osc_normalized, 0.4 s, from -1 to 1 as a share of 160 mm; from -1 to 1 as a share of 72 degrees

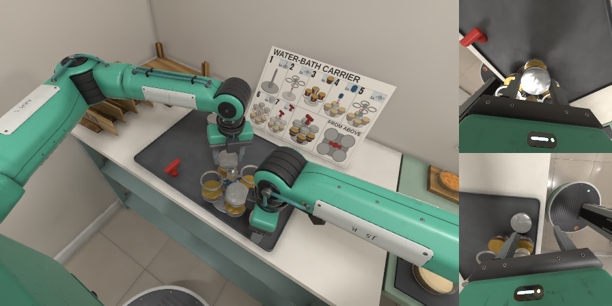R 443 -101 119, 0 1 -100, -97 -23 0, 76. L 556 64 126, 0 0 -100, 70 -72 0, 58. Base. Camera 216 -126 628, 55 30 -77, 54 -84 6

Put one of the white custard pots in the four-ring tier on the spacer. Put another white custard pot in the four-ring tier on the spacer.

[0.000, 0.000, 0.000, 0.000, 0.000, 0.000, -0.38, 0.000, 0.000, 0.000, 0.000, 0.000, 0.000, -0.29, 0.000, 0.000, 0.000]
